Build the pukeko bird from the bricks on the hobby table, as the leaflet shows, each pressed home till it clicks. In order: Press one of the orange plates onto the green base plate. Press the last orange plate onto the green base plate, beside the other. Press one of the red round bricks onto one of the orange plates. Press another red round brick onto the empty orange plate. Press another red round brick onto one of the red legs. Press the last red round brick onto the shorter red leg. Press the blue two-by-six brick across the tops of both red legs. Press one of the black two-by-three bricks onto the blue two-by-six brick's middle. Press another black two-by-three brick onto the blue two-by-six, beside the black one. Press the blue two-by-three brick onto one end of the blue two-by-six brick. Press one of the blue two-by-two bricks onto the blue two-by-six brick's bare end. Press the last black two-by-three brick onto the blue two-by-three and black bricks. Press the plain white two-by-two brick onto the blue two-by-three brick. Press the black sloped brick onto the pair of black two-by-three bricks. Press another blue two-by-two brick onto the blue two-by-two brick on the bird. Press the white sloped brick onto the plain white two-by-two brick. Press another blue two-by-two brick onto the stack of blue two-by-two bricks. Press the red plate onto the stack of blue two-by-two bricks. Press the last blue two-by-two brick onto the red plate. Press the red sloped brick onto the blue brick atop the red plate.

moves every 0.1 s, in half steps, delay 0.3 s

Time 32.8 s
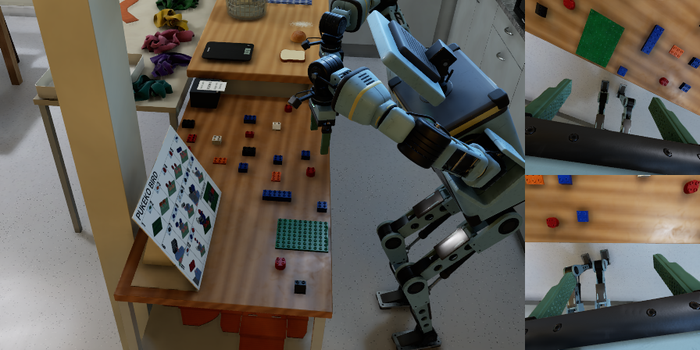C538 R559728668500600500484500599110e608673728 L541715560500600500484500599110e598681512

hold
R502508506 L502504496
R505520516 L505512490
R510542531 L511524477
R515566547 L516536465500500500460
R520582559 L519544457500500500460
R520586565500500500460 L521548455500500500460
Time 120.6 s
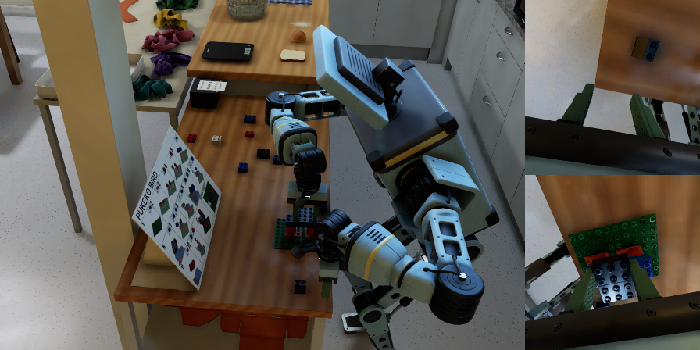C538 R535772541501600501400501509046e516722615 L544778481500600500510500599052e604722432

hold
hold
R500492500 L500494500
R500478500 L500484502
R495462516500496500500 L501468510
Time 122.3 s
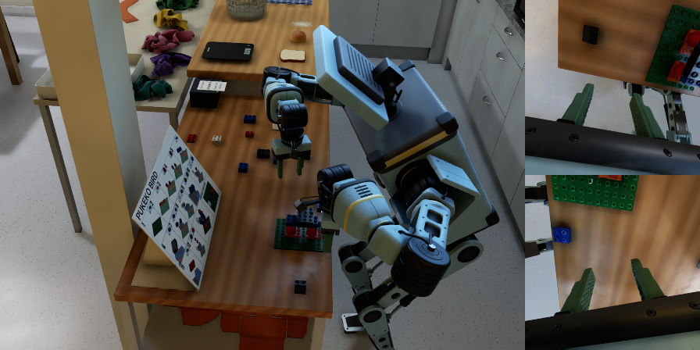C538 R523761586500600500405500468052e515721664 L546761510500600500510500599052e578705442

R473506606500472500500 L505510576
R473508606500470500500 L505512576
R473508606502470500500 L507514576
R471508608502470500500 L505516574
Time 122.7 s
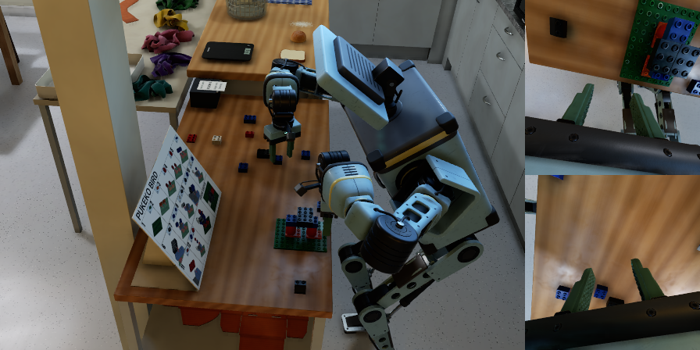C538 R517762609500600501414500448052e525724686 L547762526500600499510501599052e563699453

R473510606500470498500 L505516572e447484574
R473512606500470500500 L505518574
R473512606500472500500 L505522572
R473514606502472500500 L505526572
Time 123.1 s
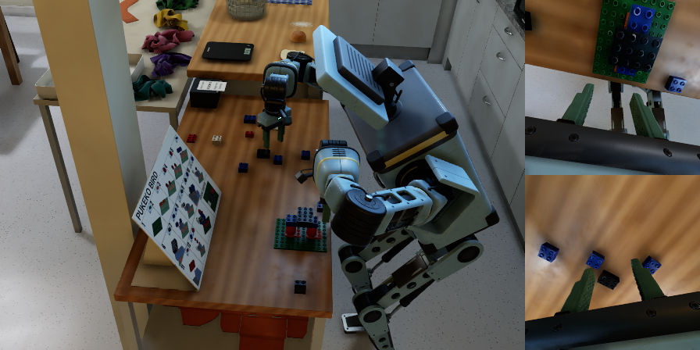C538 R511764632500600501428500431052e540727703 L549765542500600500510500599052e549695469

R473514604502470500500 L505526570
R473516606500470500500 L507530570
R473516606500470500500 L504536568e471508578
R473518606500470500500e545492521 L504542560e477512574
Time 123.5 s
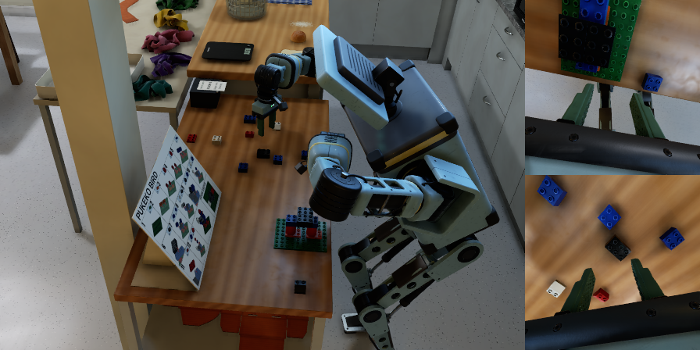C538 R506766652500600500442500419052e551728711 L550769556500600500510500599052e542695482

R473522604500470500500 L503544544e480522555
R475524602502470500500 L502540526
R475528602502470500500 L501532512
R476532594500472500500 L500518504
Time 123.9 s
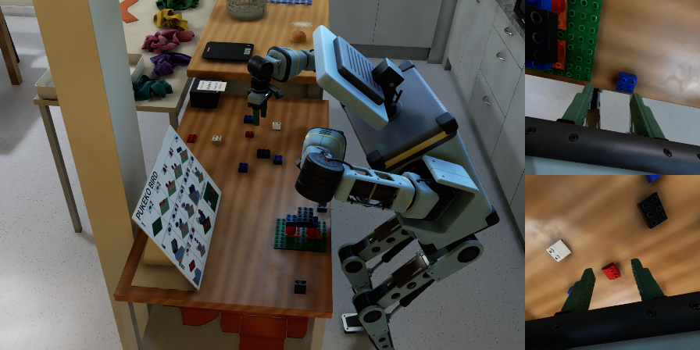C538 R499770677500600500463500407052e564727718 L551778572500600499510501599052e534699502

R479538584500476500500 L500506500
R486540559500484500500
R492536529
R497524508
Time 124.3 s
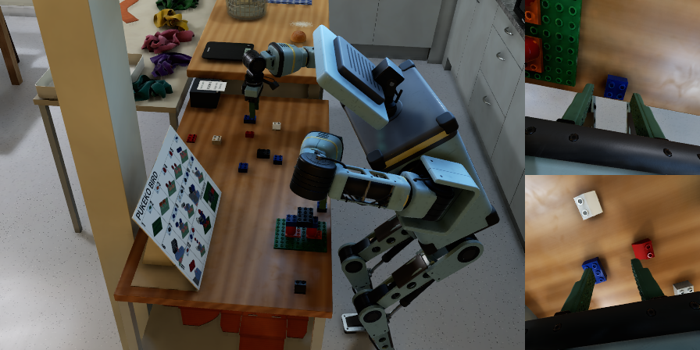C538 R494775696500600500481500402052e567728719 L551784574500600500510500599052e532702505

hold
hold
R500500498
hold
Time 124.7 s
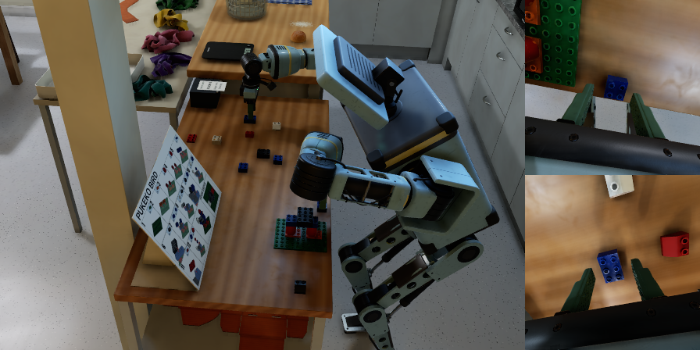C538 R492783704500600499488499401052e567729719 L551784574500600500510500599052e532702504

hold
R500516504500496500500 L496518506500498500500
R501532508500492500500 L495534510
R500536506 L497536508500498500500
R500528502 L500528502
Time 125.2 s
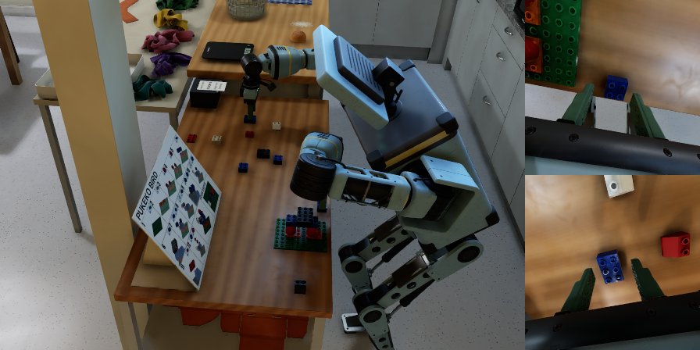C538 R492784704500600500489500401052e567729719 L551785574500600500510500600052e532703505

R500514500 L500516500
hold
R500500500 L500500500
R500500500500500500460 L500500500500500500460
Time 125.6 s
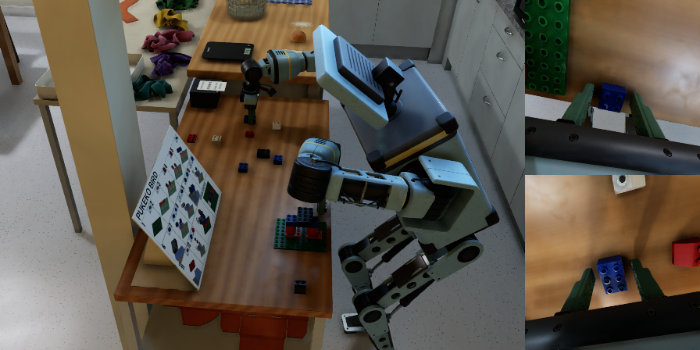C538 R492790705500600500491500400052e567730719 L550791575500600500509500600052e531706507

R500500500500500500460 L500500500500500500460
R500500500500500500460 L500500500500500500460
R500500500500500500465 L500500500500500500469
hold
hold
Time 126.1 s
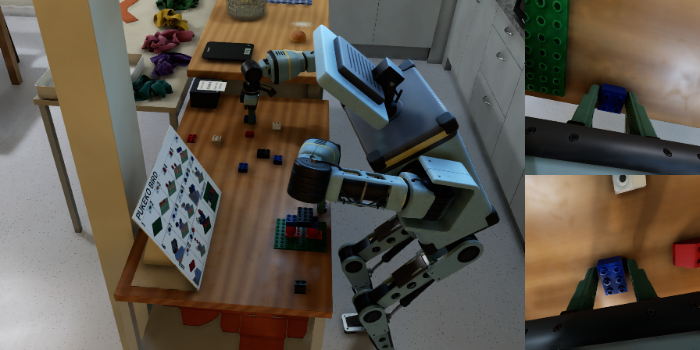C538 R492790705500600500491500400035e567730719 L550791575500600500509500600031e531707507

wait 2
R500484500 L500488500
R502466494 L500476498
R506448468 L500458494
R510440439 L499444486e515464477
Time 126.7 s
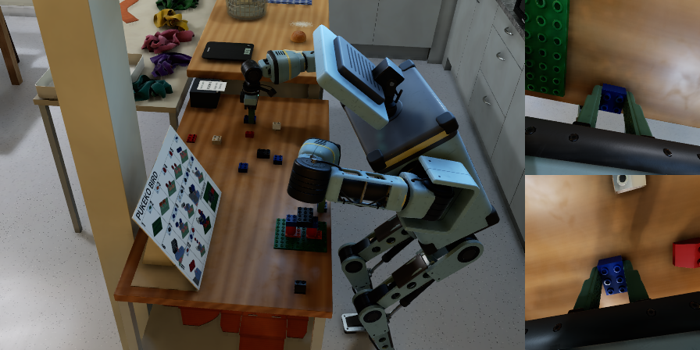C538 R492790705500600500491500400030e567730719 L550791575500600500509500600030e531707507

R515442415 L498440472e519458461
R520454401500500500500 L497444458
R521464392 L496454446
R521470392500500500500 L496464440
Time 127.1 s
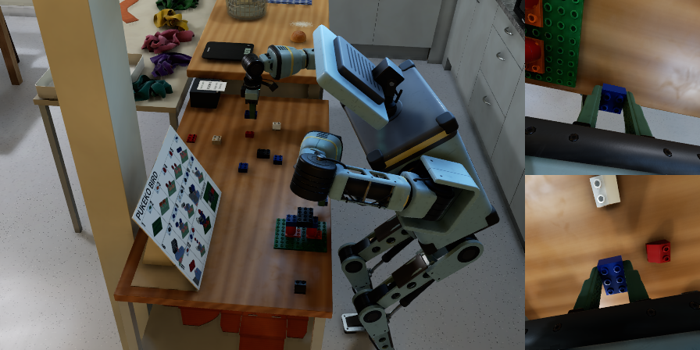C538 R494779696500600500491500400030e567729719 L550781573500600500509500600030e533702504

R519474391e461494485 L494472434
R521476390 L494476432
R521478390 L493482430
R521480390 L493486430
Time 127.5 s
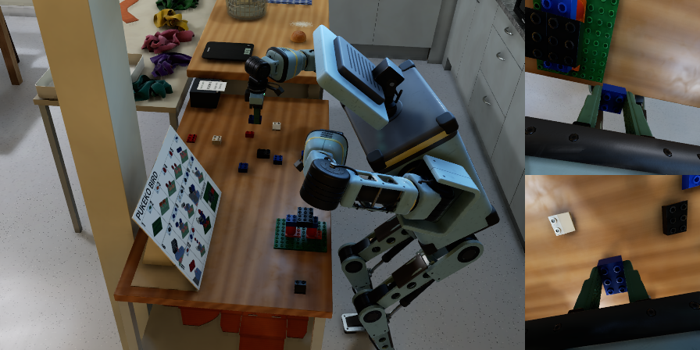C538 R498771674500600501491501400030e562729717 L549772562500600500509500600030e538696490

R521482388 L493490428e547504425
R521484388 L495494426e551508427
R523486390 L495496426e555510428
R521486390 L493498428
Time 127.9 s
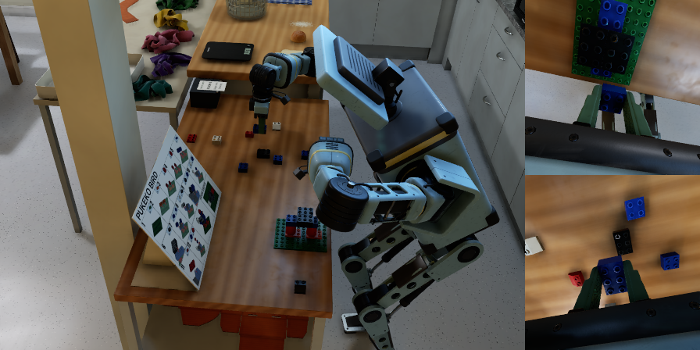C538 R503766650500600501492501400030e550728711 L548768547500600500509500600030e546696473

R521488390e431490426 L493500430
R521488388e432486416 L493502428
R523490388e440472416 L493504426
R523492388e446468409 L493506426
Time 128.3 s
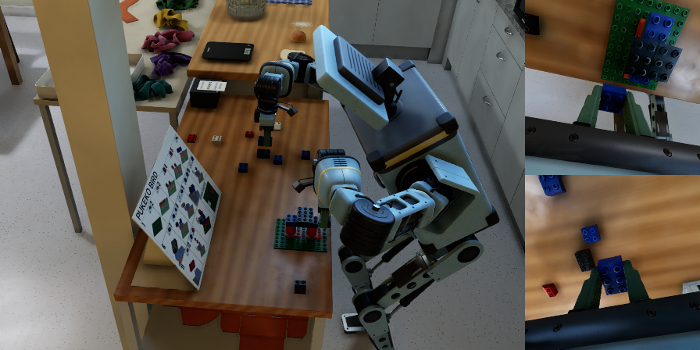C538 R508763624500600501492501400030e531727694 L546767529500600500509500600030e561700454

R521490390e452474403 L493506428
R523492388e457480399 L493508430
R523494388498500502500 L493510430
R523496388 L493512430
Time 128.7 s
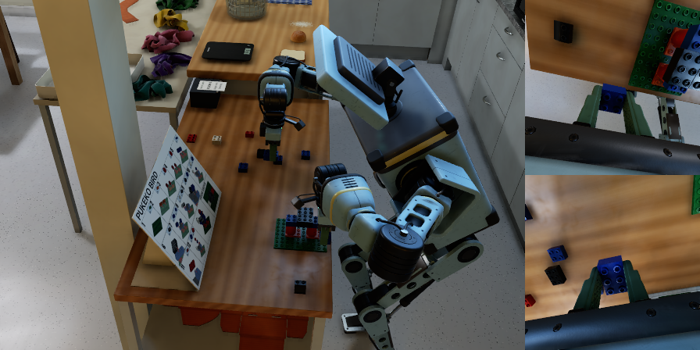C538 R513761603501600501491501400030e522722680 L545768515500600500509500600030e572705445

R523500390 L493518430
R521498390 L494518432500498500500
R521500388e497488388 L494522436
R521502390e505486391 L495524446
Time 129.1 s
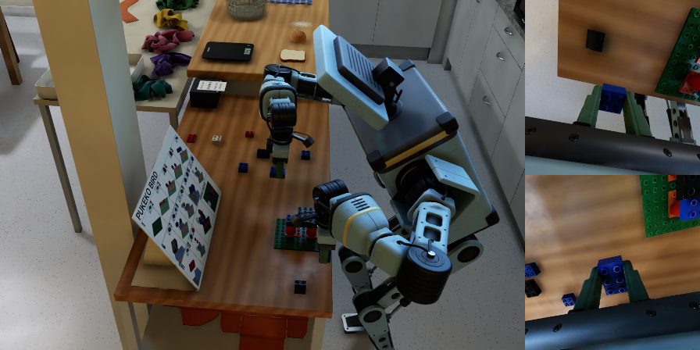C538 R517760579500600501491501400030e514719656 L544771500500600500509500600030e586712437

R522510400 L498522466
R519518415 L499516484
R511524449 L500508496
R503524482
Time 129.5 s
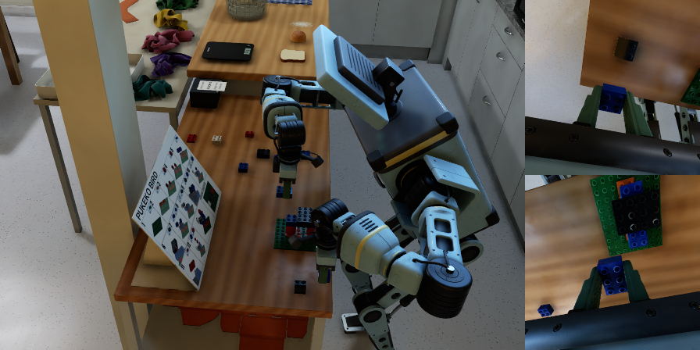C538 R523761552500600501492501400030e513717627 L543776486500600500508500600030e598719433

R500516498 L500500500
hold
L500500500
hold
